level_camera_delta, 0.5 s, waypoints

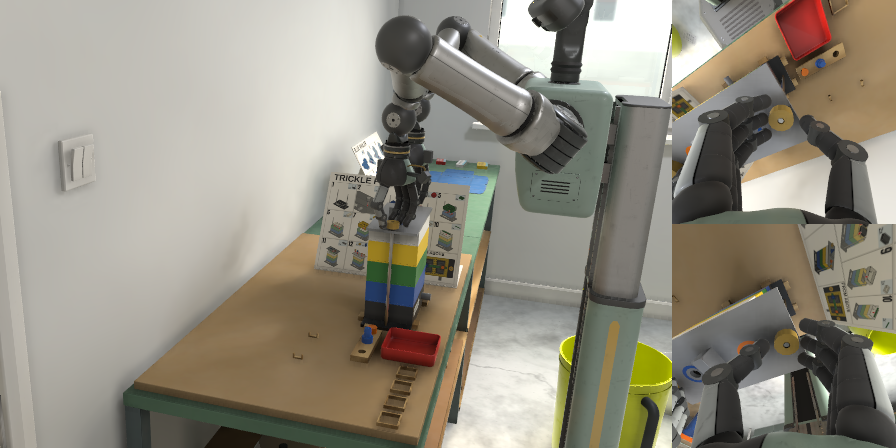R 207 444 1712, 0 100 0, 59 0 81, 36, tips 0 -26 146, 23 26 146, 0 27 148, -23 23 146. L 148 444 1508, 0 100 0, -76 0 -65, 36, tips 0 28 145, 23 -23 146, 0 -26 147, -23 -22 146. Base. Camera 739, 1 29 96, 100 -4 0

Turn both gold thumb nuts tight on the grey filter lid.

R504500500500374500501t500499500i500501500m500500499r500502500 L502500498500382500501t500501500i500499500m500500500r500496500 B500500500
